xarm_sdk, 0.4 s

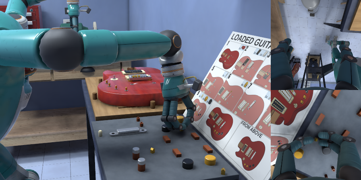R 587 -423 862, 14 -23 -96, -82 -57 1, 11, tips 0 -15 129, 12 14 131, -12 14 131. L 341 417 1026, 1 0 -100, 0 -100 0, 126, tips 0 75 145, 12 -74 147, -12 -74 147. Base. Camera 287 -1158 1209, 21 93 -29, 98 -22 0
right.set_servo_cartesian([586.7, -422.5, 862.4, 179.1, -15.5, -54.9])
right.set_gripper_position(76)
right.move_thumb(0.0, -14.7, 129.3)
right.move_index(11.5, 13.6, 130.6)
right.move_middle(-11.5, 13.8, 131.0)
left.set_servo_cartesian([340.5, 417.3, 1025.8, -179.9, -0.3, 0.0])
left.set_gripper_position(850)
left.move_thumb(0.0, 75.1, 145.4)
left.move_index(11.5, -74.1, 146.5)
left.move_middle(-11.5, -74.1, 146.5)
base.move(0.0, 0.0, 0.0)

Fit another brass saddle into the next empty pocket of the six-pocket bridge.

right.set_servo_cartesian([586.7, -422.5, 862.5, 179.1, -15.5, -54.9])
right.set_gripper_position(0)
right.move_thumb(0.0, -8.6, 129.3)
right.move_index(11.5, 5.1, 130.6)
right.move_middle(-11.5, 5.5, 130.0)
left.set_servo_cartesian([340.7, 417.4, 1025.8, -179.9, -0.3, 0.0])
base.move(0.2, 0.1, 0.0)
